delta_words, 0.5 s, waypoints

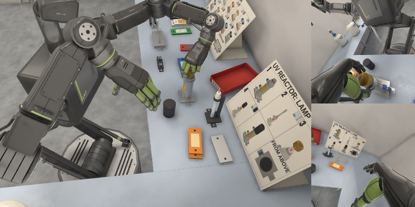R -55 521 441, 0 100 0, 97 0 -25, 96, tips 15 -12 123, 21 106 124, 4 106 125, -13 107 122, -28 104 102. L 150 764 790, -1 100 -1, 64 1 77, 51, tips 15 -14 124, 23 -80 126, 6 -79 126, -10 -40 66, -22 -39 59. Base. Camera 937, 0 78 62, 100 0 0

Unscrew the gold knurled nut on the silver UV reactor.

R near 1 tipaway 0 L near 1 cw 47 tipright 1 open 1t500500500i500500500m500500500r500500500l500500499
